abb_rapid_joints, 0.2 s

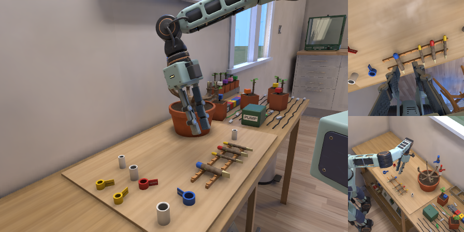R joints 26 75 70 92 118 -87 35, 459 109 139, -33 -15 -93, 39 -92 1, 34. Torso joints 423. Camera -50 416 376, 86 -38 -33, -42 -91 -4
MoveAbsJ [25.5,74.8,69.5,91.5,118.3,-87.4,35.1], vmax, fine, tool0;
g_MoveTo 33.8;
Set_torso [423.4];

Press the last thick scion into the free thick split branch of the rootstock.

MoveAbsJ [20.8,79.4,65.2,89.3,119.4,-90.0,33.9], vmax, fine, tool0;
